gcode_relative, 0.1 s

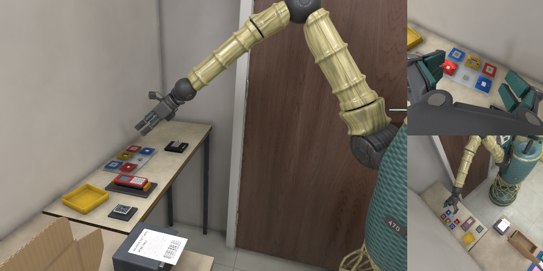R 805 -625 160, 70 -25 -67, -35 -94 -2, 112. Base. Camera 825 397 548, -23 -89 -39, -97 25 1

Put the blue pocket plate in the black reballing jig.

G91 G1 X0.0 Y-2.4 Z1.4 A0.0 B-0.3 C-0.5 S111.9
